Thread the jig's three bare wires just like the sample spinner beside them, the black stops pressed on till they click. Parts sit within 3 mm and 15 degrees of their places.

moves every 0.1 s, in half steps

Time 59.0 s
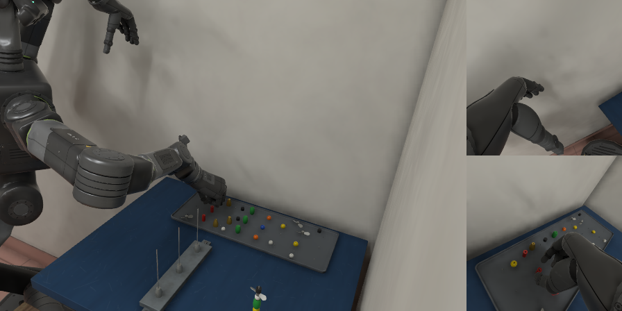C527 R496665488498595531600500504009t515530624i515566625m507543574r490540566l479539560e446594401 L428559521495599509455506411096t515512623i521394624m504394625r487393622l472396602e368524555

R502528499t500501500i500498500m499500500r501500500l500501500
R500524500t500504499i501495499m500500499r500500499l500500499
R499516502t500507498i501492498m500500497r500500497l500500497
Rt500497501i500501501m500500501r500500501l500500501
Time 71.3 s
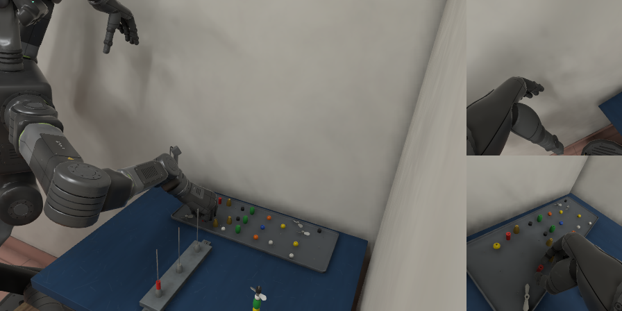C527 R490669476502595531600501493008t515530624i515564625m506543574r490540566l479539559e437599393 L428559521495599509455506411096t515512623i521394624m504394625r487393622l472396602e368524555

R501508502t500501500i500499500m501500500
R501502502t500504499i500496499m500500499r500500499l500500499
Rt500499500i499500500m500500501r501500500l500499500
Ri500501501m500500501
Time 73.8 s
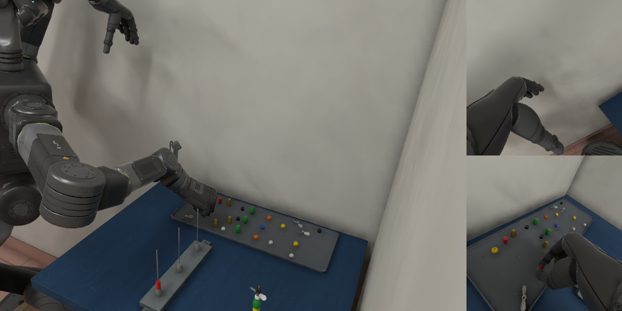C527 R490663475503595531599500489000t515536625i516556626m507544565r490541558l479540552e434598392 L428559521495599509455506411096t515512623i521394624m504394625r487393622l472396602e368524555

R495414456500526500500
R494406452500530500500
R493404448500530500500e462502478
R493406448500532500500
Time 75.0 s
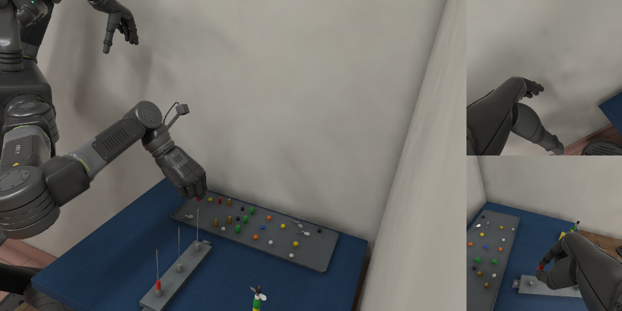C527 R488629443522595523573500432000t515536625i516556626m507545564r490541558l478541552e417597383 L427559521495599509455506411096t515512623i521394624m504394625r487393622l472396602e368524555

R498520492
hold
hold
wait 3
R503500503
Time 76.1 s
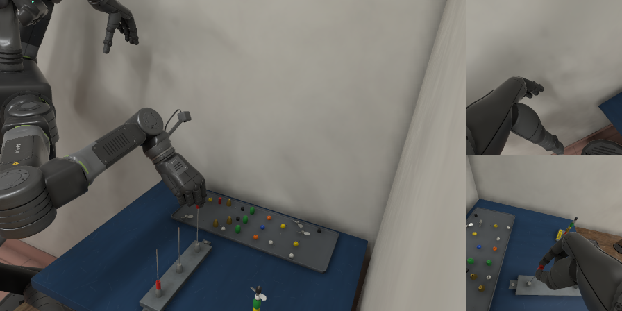C527 R488633441522595522570500429000t515536625i516556626m507545564r490541558l478541552e417596383 L427559521495599509455506411096t515512623i521394624m504394625r487393622l472396602e368524555

R501510502
R499512502
R499518502e495506497
R501530502
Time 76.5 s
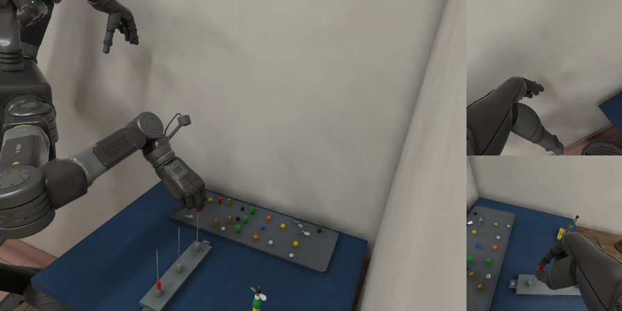C527 R488636441522595522570500429000t515536625i516556626m507545564r490541558l478541552e417597383 L427559521495599509455506411096t515512623i521394624m504394625r487393622l472396602e368524555

R501542502
R499562502
R499576502
R501590502
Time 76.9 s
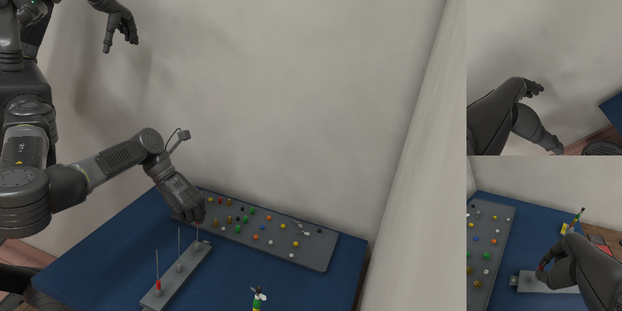C527 R488648441522595522570500429000t515536625i516556626m507545564r490541558l478541552e417596383 L427559521495599509455506411096t515512623i521394624m504394625r487393622l472396602e368524555

R501590502
R499566502
R499536502
R501512502
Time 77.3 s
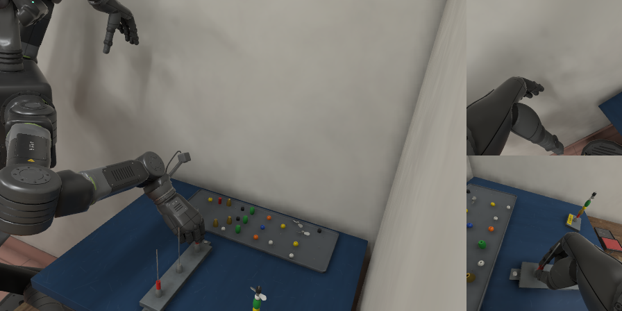C527 R488661441522595522570500429000t515536625i516556626m507545564r490541558l478541552e419595384 L428559521495599509455506411096t515512623i521394624m504394625r487393622l472396602e368524555

hold
hold
hold
R501496502t501504499i501496499
R501494502t500499500i500499500
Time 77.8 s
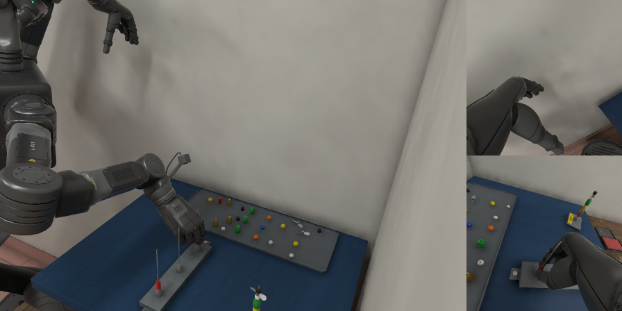C527 R488662441522595522570500429000t515536625i516556626m507545564r490541558l478541552e420595384 L427559521495599509455506411096t515512623i521394624m504394625r487393622l472396602e368524555

Ri500501500
R499492502t500498500i500502500
R499482502t500498500e490506495
R499466502t500497500i499503500
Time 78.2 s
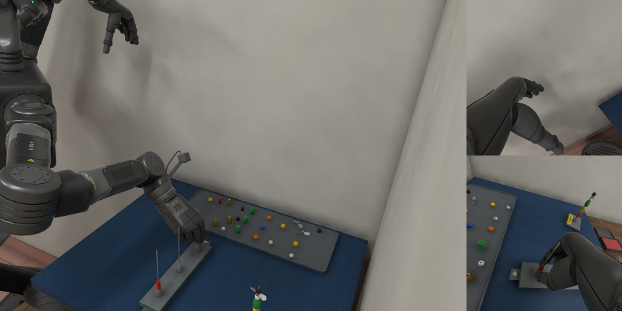C527 R488661441522595522570500429002t515534625i516558626m507545564r490541558l478541552e419596383 L427559521495599509455506411096t515512623i521394624m504394625r487393622l472396602e368524555

R501444504t500493500i499508500m500500502r500500502l500499502
R501424502i499508499m500501504l500499504
R501402502m500500505r500499506l500499503
R501390504m499500504l501498503
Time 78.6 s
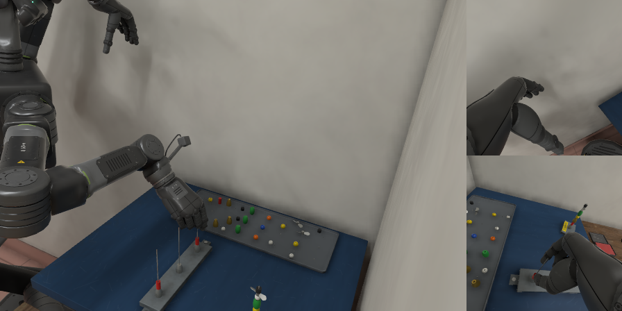C527 R488649441523595522570500429012t515528625i515565626m507545567r490541560l478540555e416596382 L427559521495599509455506411096t515512623i521394624m504394625r487393622l472396602e368524555

R503394510500496500500m500498505r500499505l501499503e504510501
R506414519501488502500r500500502l501499503
R511452536500476500500m500499504r500500502
R514492554500466500500l500500502
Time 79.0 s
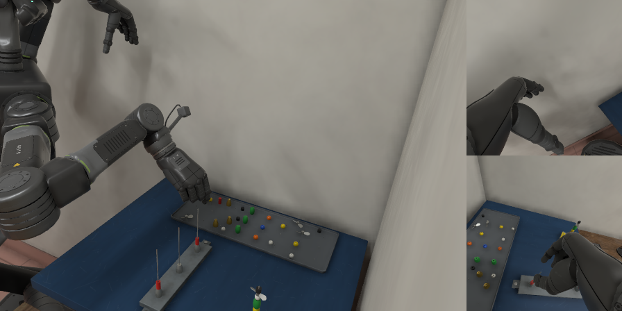C527 R488631443521595523573500432013t515527625i515567625m507543572r490540565l479539558e419597383 L427559521495599509455506411096t515512623i521394624m504394625r487393622l472396602e368524555

R517520564500460500500
R517530564500458500500
R517532564500458500500
R517532564500458500500
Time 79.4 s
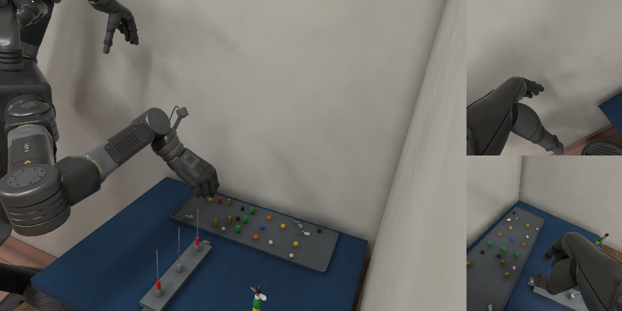C527 R491634454514595528589500454013t515527625i515567625m506543574r490540566l478539560e423596385 L428559521495599509455506411096t515512623i521394624m504394625r487393622l472396602e368524555

R517534564500458500500
R517536564502458499500
R515538564502458499500
R515538566502460499500
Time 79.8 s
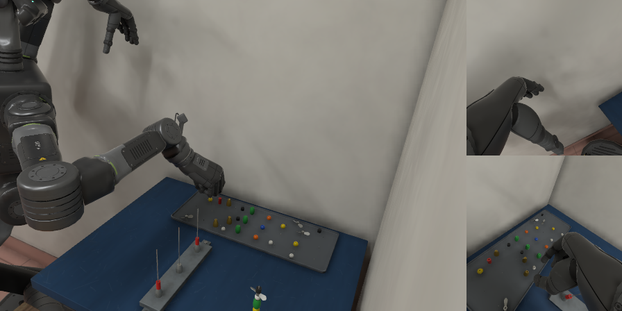C527 R494642468504595531599501484013t515527625i515567625m506543574r490540566l478539560e429596388 L428559521495599509455506411096t515512623i521394624m504394625r487393622l472396602e368524555

R517538566499460498500
R517538564499458498500
R517536564500458500500
R515536564500458500500
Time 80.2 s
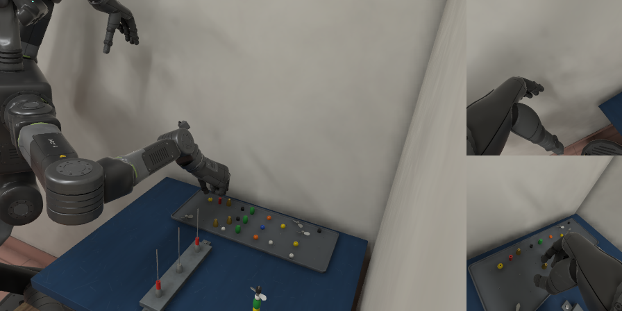C527 R497649479497595531600500509013t515527625i515567625m506543574r490540566l478539560e437597394 L428559521495599509455506411096t515512623i521394624m504394625r487393622l472396602e368524555

R515536564502460499500
R515538564502460499500
R516536562500460500500
R516536560499462498500
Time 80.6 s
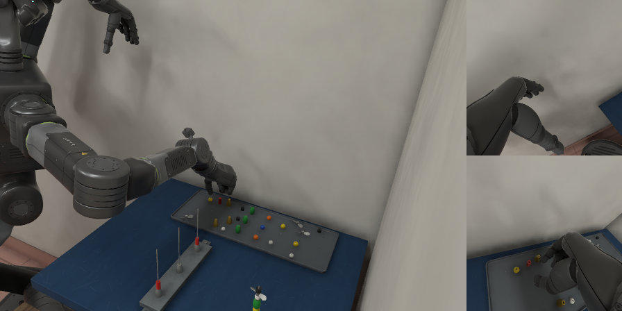C527 R500658493487595528592501539013t515527625i515567625m506543574r490540566l478539560e446599402 L428559521495599509455506411096t515512623i521394624m504394625r487393622l472396602e368524555

R512534547499470498500e533506536
R506530534502480499500e525502528
R503516516502490499500
R500506506
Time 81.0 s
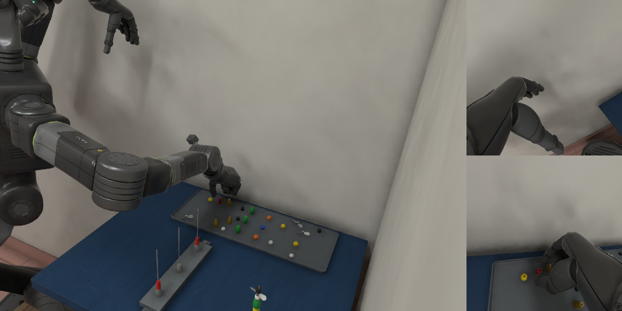C527 R502664500483595527585500553013t515527625i515567625m506543574r490540566l478539560e452600408 L428559522495599509455506411096t515512623i521394624m504394625r487393622l472396602e368524555

hold
hold
hold
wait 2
R496498501
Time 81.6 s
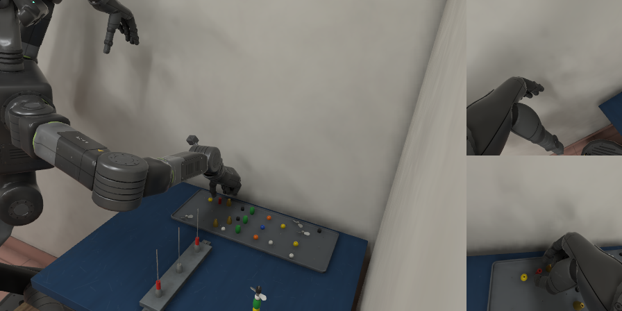C527 R502664500483595527585500553013t515527625i515567625m506543574r490540566l478539560e452600408 L428559521495599509455506411096t515512623i521394624m504394625r487393622l472396602e368524555

hold
hold
R498498501
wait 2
R500502500498500501500t500503499
R502510499t501507498i501495499m500500499r500500499l501501499
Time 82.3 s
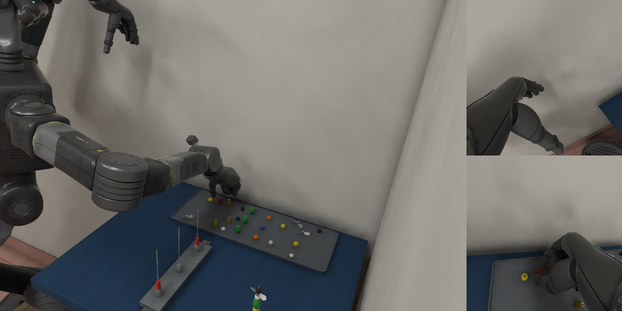C527 R502664500483595527585500553013t515527625i515567625m506543574r490540566l478539560e452600408 L428559521495599509455506411096t515512623i521394624m504394625r487393622l472396602e368524555

R502518501498500499500t500502500i500498500m500501500r501500500l501500500
R499524502t500502500
R499522502t500504499i500496499m500500499r500500499l500500499
R498516501t500499500i499500500m500500501r499500500l500500501
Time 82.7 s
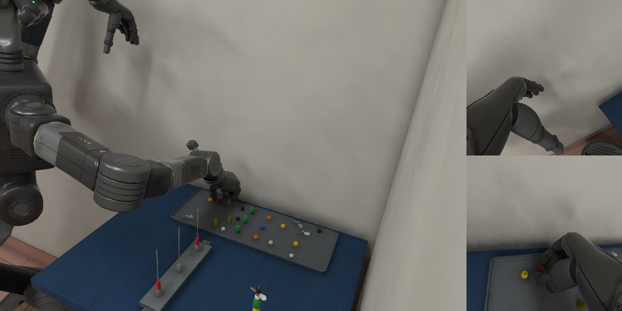C527 R502669500483595526585500553007t515531624i515564625m506544574r491540566l479539559e452601409 L428559521495599509455506411096t515512623i521394624m504394625r487393622l472396602e368524555

Rl500500501
R498500501i500502501r500500501l500500501
hold
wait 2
Rt500504500i500495500
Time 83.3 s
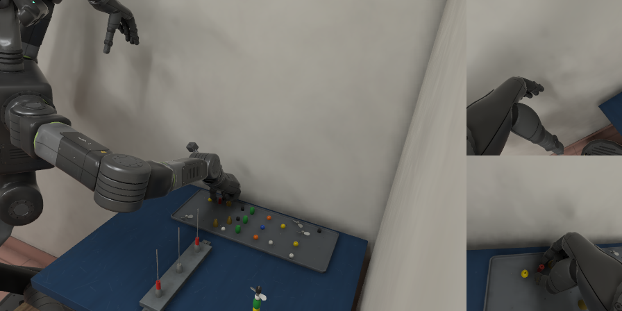C527 R502670500484595526585500553009t515530624i515565626m507544575r490540566l479539560e452601409 L428559521495599509455506411096t515512623i521394624m504394625r487393622l472396602e368524555

hold
Ri500494500
Rt500504500i501494500
Ri501494500
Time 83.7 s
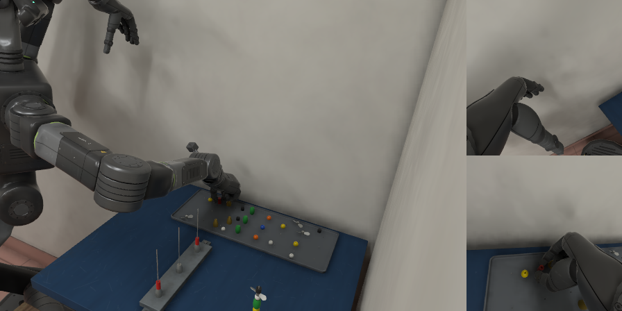C527 R502670500484595526585500553003t515533624i516559626m507544575r490540566l479539560e452601409 L428559521495599509455506411096t515512623i521394624m504394625r487393622l472396602e368524555

Rt500503500i501494500
Rt500501500i501497499
Rt500505498i501493497m500500498r500500498l500500498
R498500501t500507498i501492497m500500497r500500497l501500497
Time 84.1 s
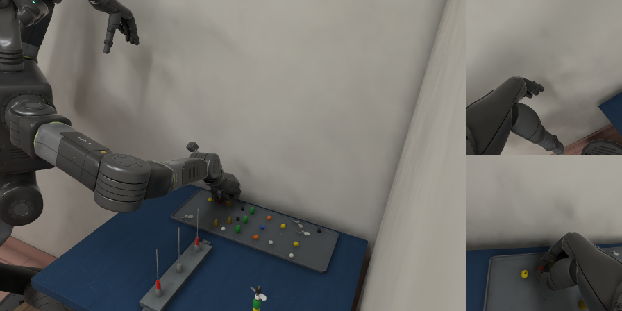C527 R502670500484595526585500553001t515534625i516556626m506544575r490540566l479539560e452601409 L428559521495599509455506411096t515512623i521394624m504394625r487393622l472396602e368524555

Rt501509497i501491497
Rt501508498m500500497r500500497l501501497
Rm500500497r500500497
R498492501m500500497l500500498
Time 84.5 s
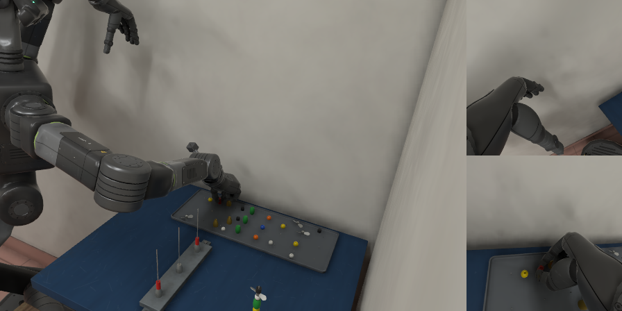C527 R502670500484595526585500553000t515536624i516556626m507544570r490540562l479540556e453601409 L428559521495599509455506411096t515512623i521394624m504394625r487393622l472396602e368524555

R498484499m500500497r500500497l500500498
R495470489500506500500
R488458474500514500500m500500497r500501498l500501498
R483448455500524500500
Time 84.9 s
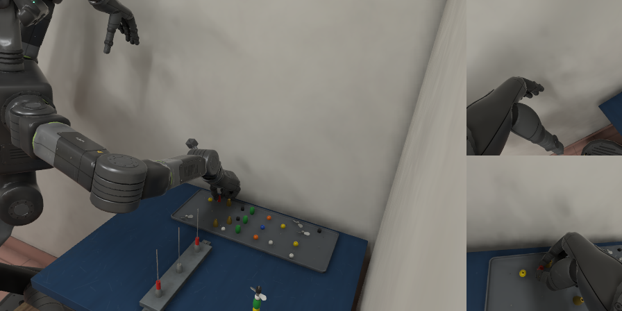C527 R502665497485595526587500550000t515535624i516555626m507544567r490540559l479540554e450600406 L428559521495599509455506411096t515512623i521394624m504394625r487393622l472396602e368524555

R476442434500532500500
R473438421500538500500m500501498r499501499l500501499
R469438417500542500500
R469440417500542500500
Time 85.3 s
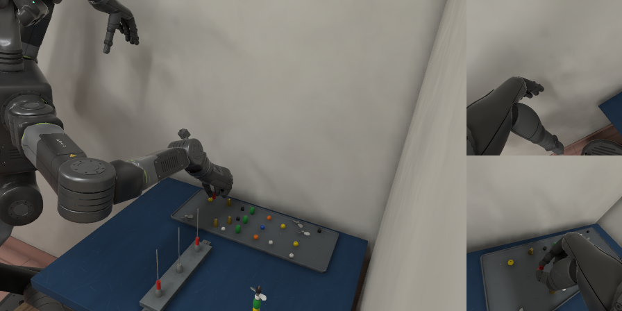C527 R497654483492595529596500528000t515535624i516555626m507545565r490541558l478541552e438597394 L428559521495599509455506411096t515512623i521394624m504394625r487393622l472396602e368524555

R472440419500542500500
R472440419501542502500
R472440419499542502500
R471440417499542502500
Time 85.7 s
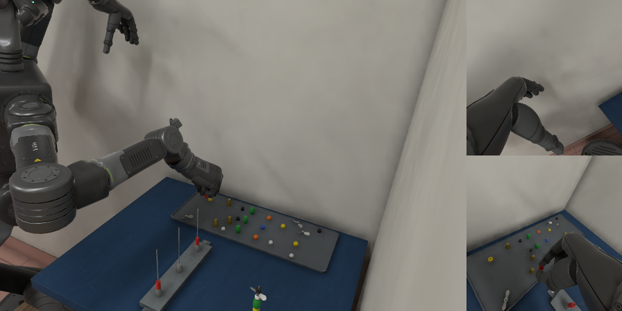C527 R492642466501595531600500499000t515535624i516555626m507545564r490542558l478541552e424596385 L428559521495599509455506411096t515512623i521394624m504394625r487393622l472396602e368524555

R472442419498542501500e433506472
R472442419500542500500e437512479
R473446421501542502500
R474454418501542502500
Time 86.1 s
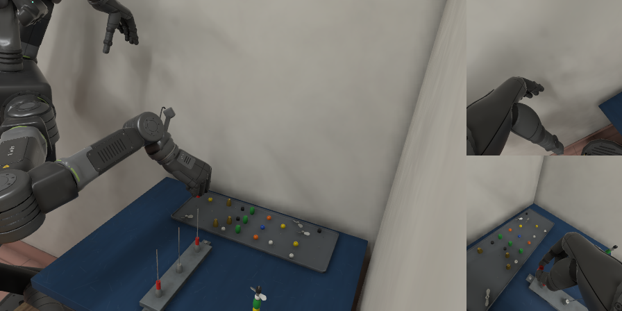C527 R487631450510595530596500470000t515535624i516555626m507545564r490542558l478541552e411598381 L427559521495599509455506411096t515512623i521394624m504394625r487393622l472396602e368524555

R476470419499540502500t502507498r500501499
R480484418498542501500
R482494416498542501500
R478502419498540501500e448508494
